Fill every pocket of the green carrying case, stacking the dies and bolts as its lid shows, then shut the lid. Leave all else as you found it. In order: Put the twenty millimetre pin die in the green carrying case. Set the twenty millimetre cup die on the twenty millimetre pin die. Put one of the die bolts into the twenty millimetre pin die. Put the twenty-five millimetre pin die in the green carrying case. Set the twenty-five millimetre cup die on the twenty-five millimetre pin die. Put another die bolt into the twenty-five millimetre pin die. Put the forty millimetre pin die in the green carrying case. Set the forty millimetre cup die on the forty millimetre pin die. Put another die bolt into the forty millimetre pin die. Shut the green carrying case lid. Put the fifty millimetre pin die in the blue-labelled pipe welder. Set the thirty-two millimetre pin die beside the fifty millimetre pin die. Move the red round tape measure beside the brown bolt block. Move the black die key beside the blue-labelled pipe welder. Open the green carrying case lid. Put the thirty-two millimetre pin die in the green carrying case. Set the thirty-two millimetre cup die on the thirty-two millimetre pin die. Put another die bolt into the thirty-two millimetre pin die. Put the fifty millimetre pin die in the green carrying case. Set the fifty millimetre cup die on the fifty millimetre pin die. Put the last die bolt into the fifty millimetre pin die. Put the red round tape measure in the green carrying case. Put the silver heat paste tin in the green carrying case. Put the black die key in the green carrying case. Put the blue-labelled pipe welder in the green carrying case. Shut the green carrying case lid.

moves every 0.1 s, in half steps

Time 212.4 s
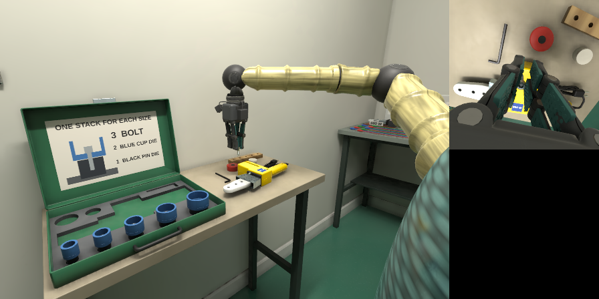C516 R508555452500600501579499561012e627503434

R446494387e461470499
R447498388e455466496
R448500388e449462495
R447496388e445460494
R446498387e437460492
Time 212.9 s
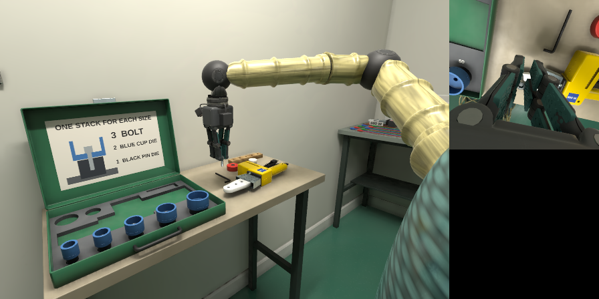C516 R496554424500600501579499561012e614493432

R447502388e435460488
R447502388e429458486
R448506392e427462485
R459516414e439474488
R472524442
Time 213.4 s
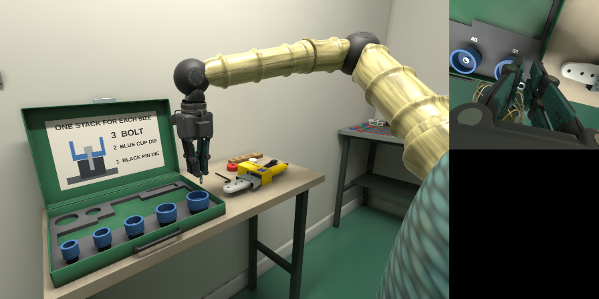C516 R482556393501600502579498561012e595482429

R485518471
hold
hold
hold
hold
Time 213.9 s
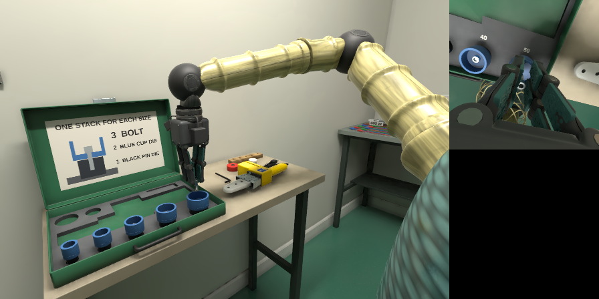C516 R480558390500600501579500561012e592481428

hold
R500500500
hold
hold
R500500500
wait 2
R501502498
R502506496
R502510496
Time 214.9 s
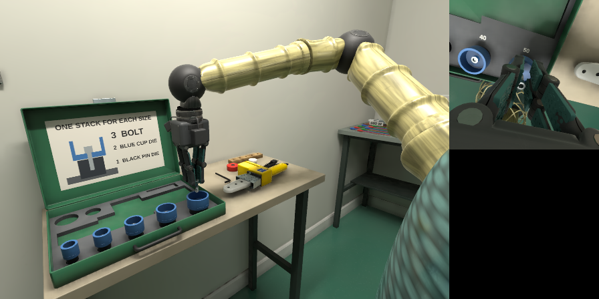C516 R480559390500600501579500561012e592481428

R504510497
R504510497
R502510496
R500510496
R499510497
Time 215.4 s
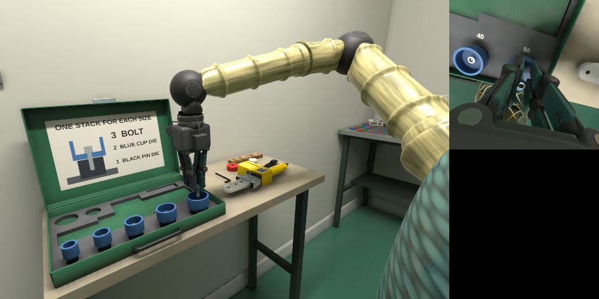C516 R481562389500600501579499561012e592482429

R500510500
R500510500
R500510500
R500508500e499510506
R500508500
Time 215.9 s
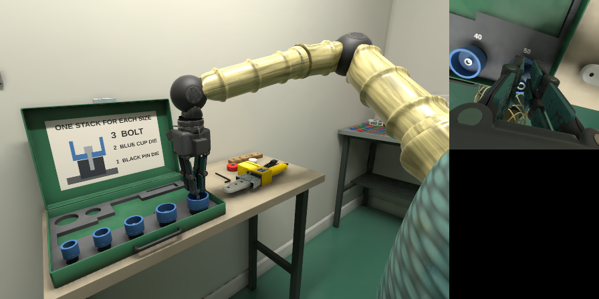C516 R481565389500600501579500561012e591483429

R501510498
R501508498
hold
hold
R501500498500500500510
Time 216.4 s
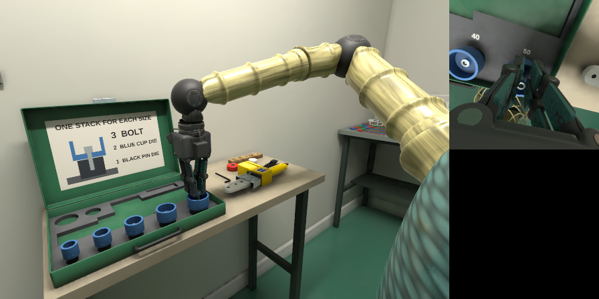C516 R481566389500600501579500561012e591484430

R499500497500500500506
hold
hold
R500498500
hold
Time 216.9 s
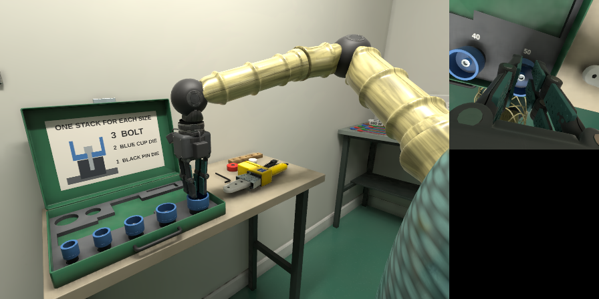C516 R481566389500600501579500561018e591484430

hold
R500490500
R503480504500500500505
R511476528
R521478557502500501513e547518509
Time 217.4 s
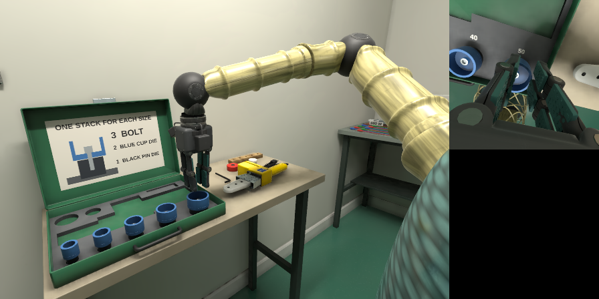C516 R482562393500600501579500561026e594483430

R534486585503500504500e566532514
R543494605504500502508e574538516
R546496611504500502500e574540513
R546500611504500502507e571542510
R545502613504500502500e563542508
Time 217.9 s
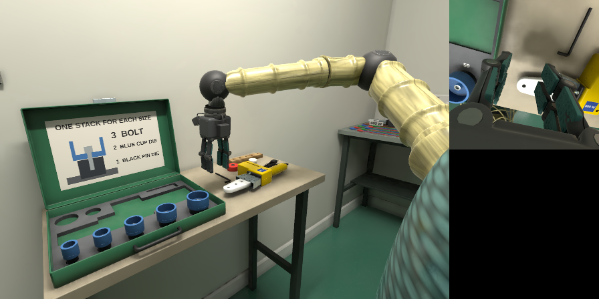C516 R493561419497600503579501561046e613494433

R545504613504500502508e557540505
R544504612506500501500e551538505
R544506610506500501508e545538504
R544512610e541536502
R543518608504500502504e535534501
